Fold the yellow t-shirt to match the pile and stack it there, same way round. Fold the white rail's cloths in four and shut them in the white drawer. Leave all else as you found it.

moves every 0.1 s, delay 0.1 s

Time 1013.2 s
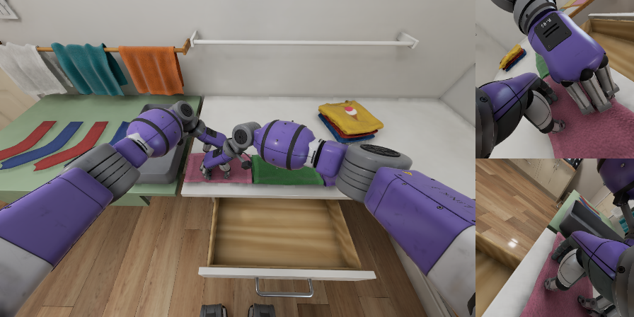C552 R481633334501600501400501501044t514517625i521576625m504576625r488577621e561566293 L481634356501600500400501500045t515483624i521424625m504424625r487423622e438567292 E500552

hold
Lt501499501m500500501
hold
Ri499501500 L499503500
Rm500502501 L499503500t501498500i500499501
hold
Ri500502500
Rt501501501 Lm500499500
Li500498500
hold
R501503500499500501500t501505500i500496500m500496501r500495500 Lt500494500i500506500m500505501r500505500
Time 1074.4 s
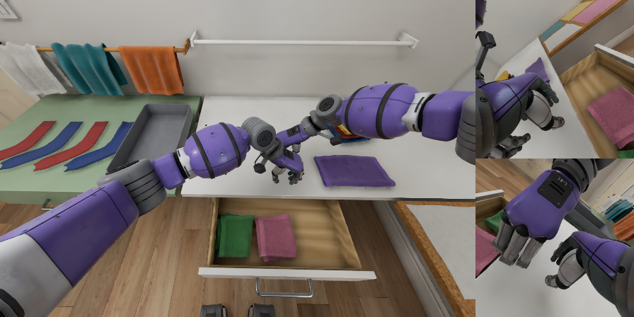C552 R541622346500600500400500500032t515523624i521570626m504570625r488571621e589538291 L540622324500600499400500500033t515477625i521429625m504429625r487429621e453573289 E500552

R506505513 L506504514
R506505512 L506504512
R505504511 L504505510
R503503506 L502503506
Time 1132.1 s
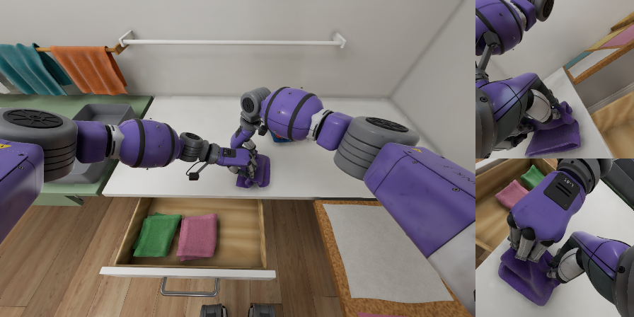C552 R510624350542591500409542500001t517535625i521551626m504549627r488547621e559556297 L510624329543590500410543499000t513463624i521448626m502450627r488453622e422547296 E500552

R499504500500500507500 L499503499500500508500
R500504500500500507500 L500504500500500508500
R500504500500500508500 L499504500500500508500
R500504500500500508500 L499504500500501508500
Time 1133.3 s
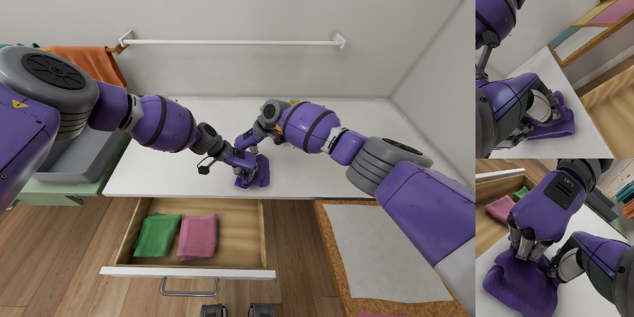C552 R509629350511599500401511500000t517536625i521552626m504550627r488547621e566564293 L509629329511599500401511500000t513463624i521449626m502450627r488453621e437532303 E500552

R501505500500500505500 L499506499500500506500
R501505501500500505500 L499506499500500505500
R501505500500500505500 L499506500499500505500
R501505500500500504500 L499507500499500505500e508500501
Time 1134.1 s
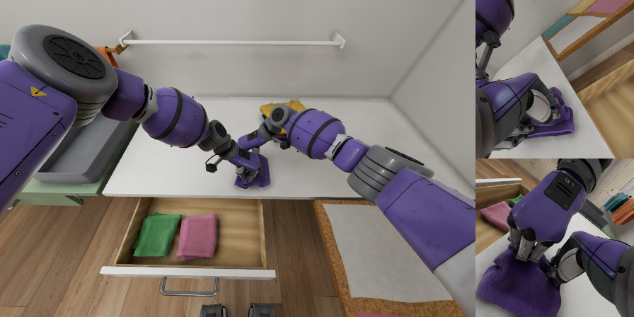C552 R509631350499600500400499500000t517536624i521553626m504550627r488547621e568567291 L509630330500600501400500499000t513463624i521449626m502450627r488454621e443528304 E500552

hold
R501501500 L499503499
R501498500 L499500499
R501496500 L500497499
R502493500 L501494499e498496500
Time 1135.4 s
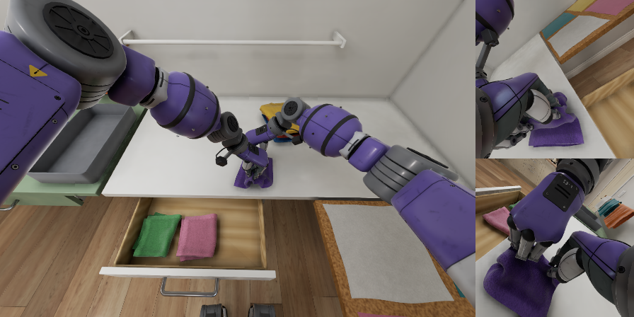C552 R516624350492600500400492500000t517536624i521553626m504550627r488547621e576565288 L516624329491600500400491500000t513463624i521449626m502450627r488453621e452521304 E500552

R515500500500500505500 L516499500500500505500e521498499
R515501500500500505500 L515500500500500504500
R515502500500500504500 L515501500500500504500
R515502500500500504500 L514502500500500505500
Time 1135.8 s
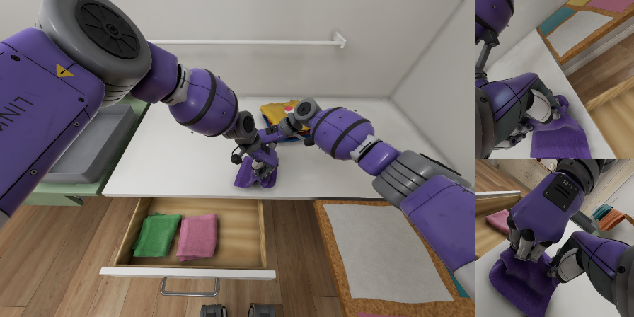C552 R522624350485599500401485500000t517536624i521553626m504550627r488547621e579566286 L522624329485599500401485500000t513463624i521449626m502450627r488453621e461520303 E500552

R514502500500500504500 L514503500500500505500e520503497
R514503500500500504500 L514503500500500504500
R514503500500500504500 L514503500500500504500
R513503499499500504500 L513503500500500504500
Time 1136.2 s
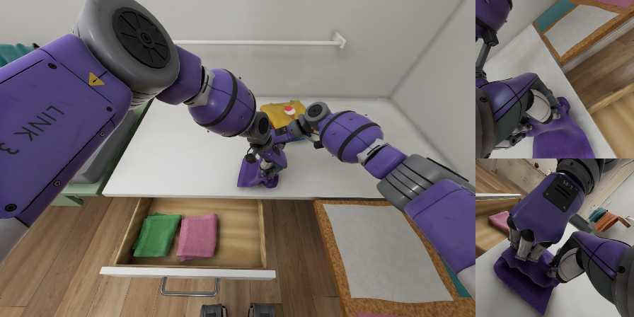C552 R527625350479598500402479500000t517536624i521553626m504551628r488547621e581567284 L527625329479598500402479500000t513463624i521449626m502450627r488453621e470522302 E500552

R512503500 L512503500e512507498
R511504500500500501500 L512503500500500501500e508509499
R510504500500500501500 L510504500500500501500e507508498
R510504500 L510503500e507508498
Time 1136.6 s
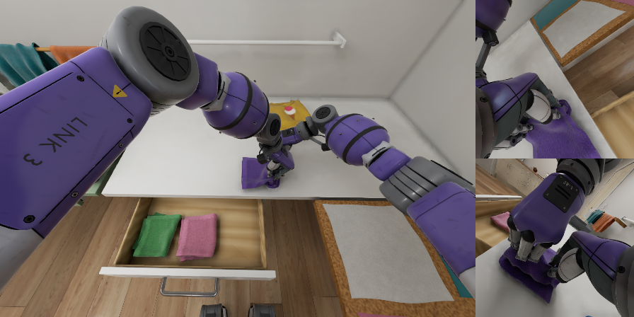C552 R532626349477597500403477500000t517536624i521553626m504551628r488547621e582568284 L532626329477597500403477500000t513463624i521449626m502450627r488453621e474525301 E500552

R509504500500500501500 L509504499e505508498
R507504500 L507505500500500501500e505509499
R507504500 L506504500e504508499
R507504500 L506504499
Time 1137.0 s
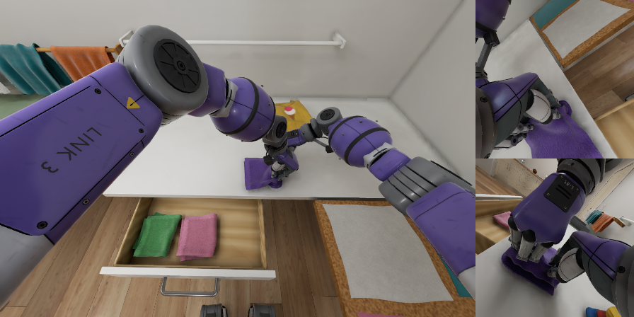C552 R536628350476597500403476500000t517536624i521553626m504551628r488547621e582568284 L536628329476597500403476500000t513463624i521449626m502450627r488453622e476529300 E500552

hold
L501503500
hold
L500501500
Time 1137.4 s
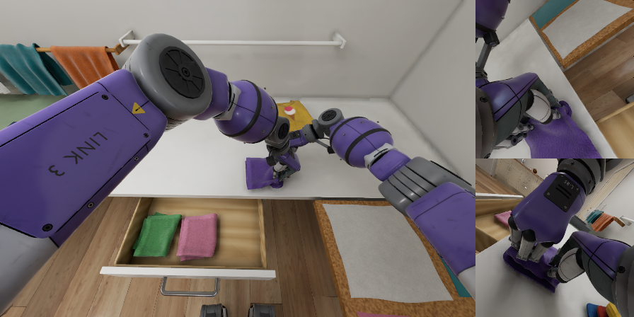C552 R536628350476597500403476500000t517536624i521553626m504551628r488547621e582568284 L536628329476597500403476500000t513463624i521449626m502450627r488453622e477529300 E500552

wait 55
Rt503539480 Lt507460479
Rt502533484i497477489m501488492r499503501 Lt506466483i498520490m503511493r499497501
R501500500t500513494i499495497m500503496r500508500 L500500500500500499500t504487494i500501498m501496497r499492500
R501499501500500499500t498490500i499514500m499515498r499519501 L501500500t502510500i500484501m500485499r500481501e494504502
Rt497483501i499519499m498519499r500520500 L501500500500500499500t502518500i499481500m498483499r500480500
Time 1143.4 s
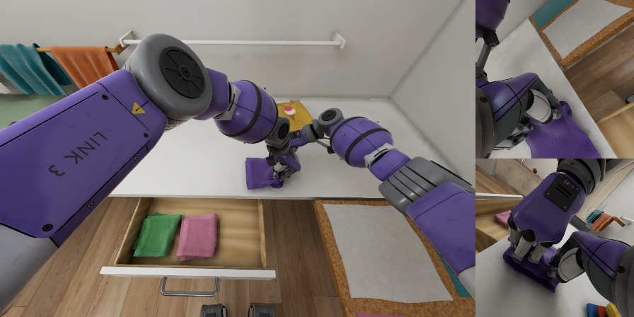C552 R536628350476597500403476500003t517537624i522556627m505555626r487552622e582568284 L536628329476597500403476500002t513462624i522446626m505445626r487447622e476530300 E500552

R501499500500500499500t498481501i499519498m499519499r501514500 Lt502520501i499479499m500483499r501487500
R501499500500500499500t499489500i500510499m500510499r501510499 L501499500500500498500t501516500i500489499r500490499
R501499500500500498500t500497500i500503500m500503500 Lt500505500i500496500m500495500e493504502
Ri500499500 Lt500499500i500501500
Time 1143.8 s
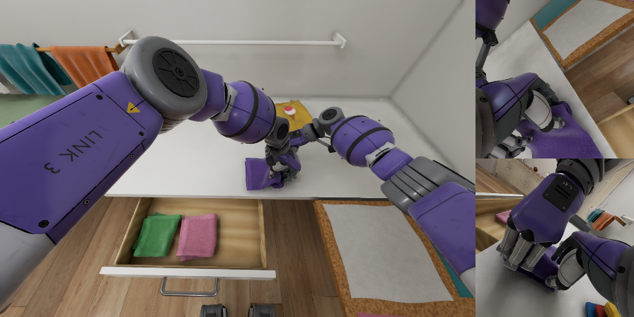C552 R537628350478598500402478500040t515519624i521575625m504574625r488572622e582567284 L537628329478598500402478500042t515483624i521425625m504427625r487428622e474531301 E500552

R500499500500500499500 L500499500500499499500t500496500r500499500
R501499500i500499500 L501499500500500498500e494503501
R501499500500499499500 L501499500e493505502
L500500500500500499500e494505501
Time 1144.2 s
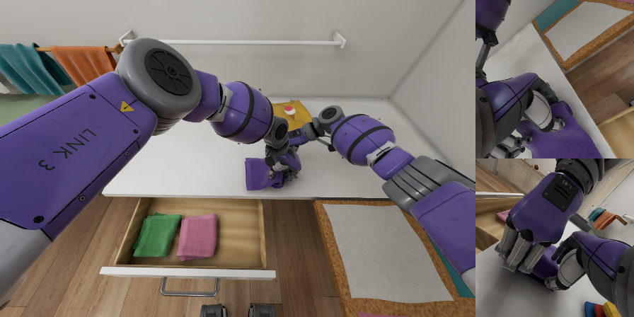C552 R537627350480598500402480500039t515520625i521573625m504574626r488574621e583567284 L537628329480598500402480500039t516480624i521426625m504426625r487426621e472532301 E500552

R500500500500500498500 L501500500500500499500e495504501
L501498500500500499500e495503501
R501501500 L500500499499500499500
R501498501500500499500 L501499500500500498500
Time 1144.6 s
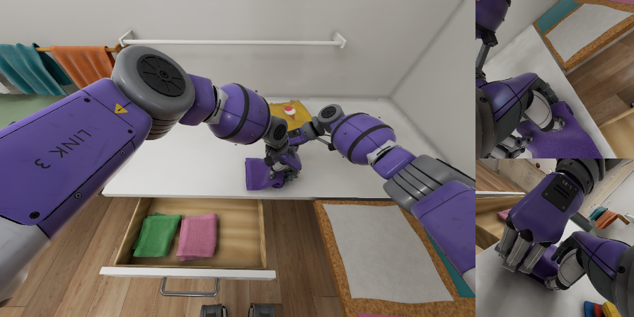C552 R537627350482598500402482500039t515520625i521573625m504574626r488574621e583566284 L537627329481598500402481500038t516480624i521427625m504426625r487426621e470533302 E500552

hold
hold
hold
R500496500500500499500 L500496500
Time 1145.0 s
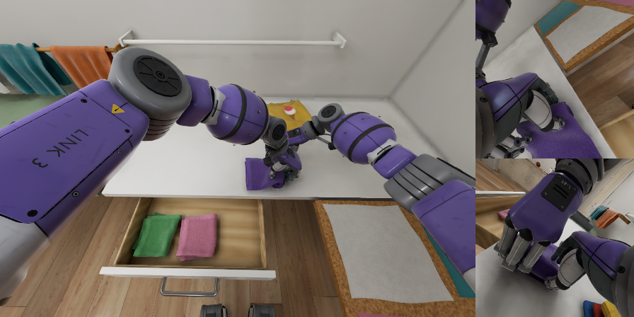C552 R538627350483598500402483500039t515520625i521573625m504574626r488574621e583566284 L538627329483599500401483500038t516480624i521427625m504426625r487426621e469534302 E500552

R499492500 L499491500500500499500e492498502
R499489500500500498500 L499488500500500498500e488498502
R499489500500500497500 L498489500500500497500e488497502
R499489500500500497500 L499489500500500497500e489496502
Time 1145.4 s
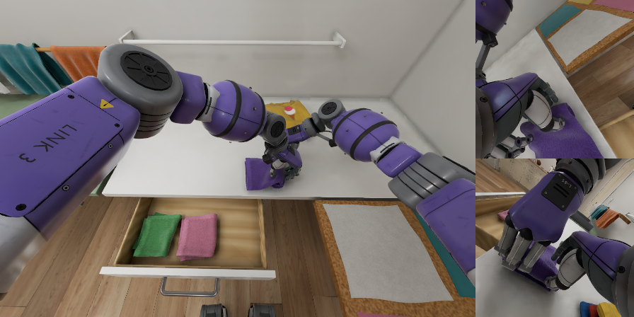C552 R538623350486599500401486500039t515520625i521573625m504574626r488574621e585564284 L537623329485599500401485500038t516480624i521427625m504426625r487426621e465532303 E500552

R498491499500500497500 L498491500500500497500e488498502
R497493499500500497500 L497493500500500496500e487501502
R496495500500500497500 L496496499500500496500e486503502
R493499499500500497500 L493499499499500496500
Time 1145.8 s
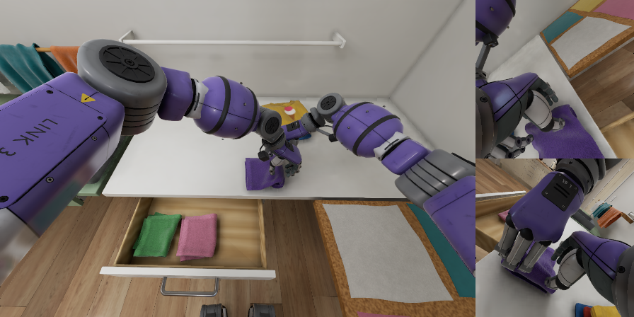C552 R536620350490600500400490500039t515520625i521573625m504574626r488574621e586563284 L536620329491600500400491500038t516480624i521427625m504426625r487426621e460532303 E500552

R490500499500500496500 L490500498499500496500
R486499499500500496500 L486499499500500496500
R482500498500500496500 L483500499500500496500
R481500498500500496500 L481501499500500495500
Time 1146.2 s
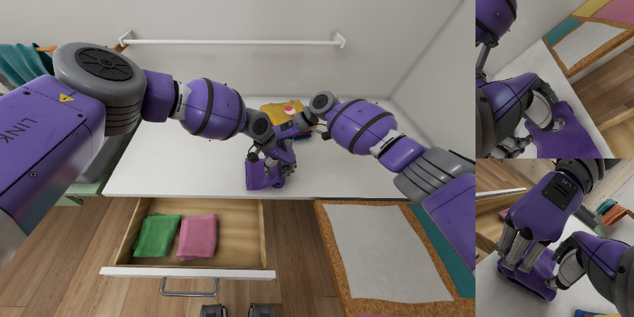C552 R530620349497600500400497500039t515520625i521573625m504574626r488574621e585562285 L530619328497600500400497500038t516480624i521427625m504426625r487426621e451533304 E500552

R479500499500500496500 L479501499500500495500
R480500499500500496500 L480500499500500495500
R482500499500500496500 L482500499500500496500
R484501499500500497500 L485501498500500497500
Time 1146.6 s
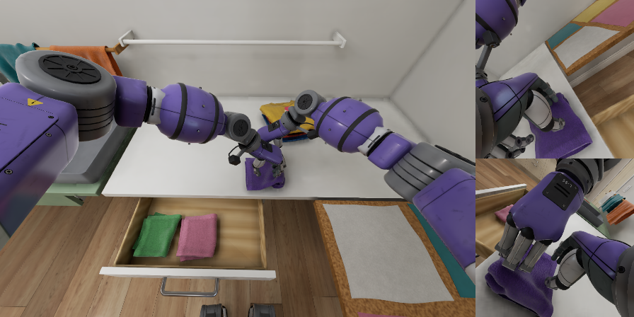C552 R522620349503600500400503500039t515520625i521573625m504574626r488574621e581562288 L522620328504600500400504500038t516480624i521427625m504426625r487426621e440535303 E500552

R487502499500500498500 L487502499500500497500
R488504499500500498500 L488505499499500497500
R489506499500500498500 L488507500
R490509499 L489509499500500498500
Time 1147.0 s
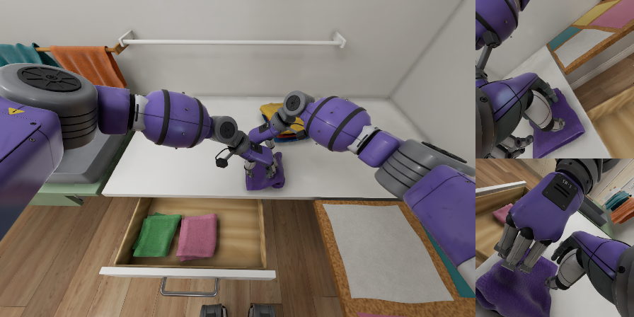C552 R518621348506600500400506500039t515520625i521573625m504574626r488574621e578562289 L518622327507600499400507500038t516480624i521427625m504426625r487426621e433538301 E500552

R491511499500500499500 L491510500
R492511499500500498500 L492511499500500498500
R493510499 L493510500
R493511499500500499500 L493511500500500499500
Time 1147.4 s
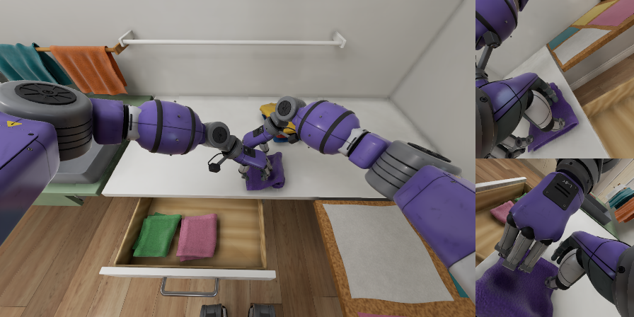C552 R514626348508600500400508500039t515520625i521573625m504574626r488574621e574564290 L514626327510599500401510500038t516480624i521427625m504426625r487426621e430543299 E500552

R494510500500500499500 L495510500500500499500
R495509500500500499500 L496509499500500499500
R496508499500500499500 L496508500500500499500
R498505499 L497505500
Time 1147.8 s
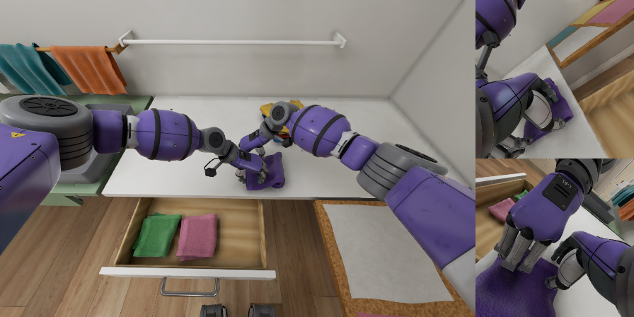C552 R512630348509600500400509500039t515520625i521573625m504574626r488574621e571565290 L512630327512599500401512500038t516480624i521427625m504426625r487426621e428547298 E500552

hold
hold
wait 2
L501500500
hold
